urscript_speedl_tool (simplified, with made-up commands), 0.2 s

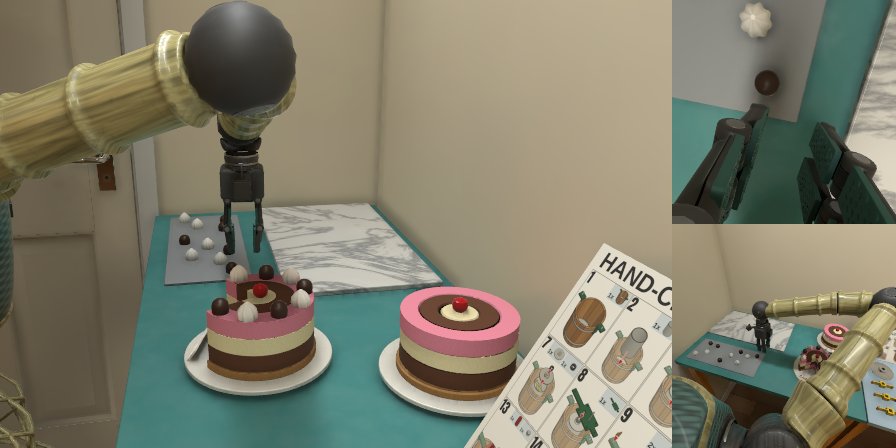R -172 408 1109, 0 100 -1, 99 0 14, 35. Camera 481, 1 32 95, 100 -2 0

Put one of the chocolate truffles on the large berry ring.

speedl(in_tool([0.104, -0.081, 0.048, 0.01, 0.02, -0.04]), a=5)
rq_move(175)
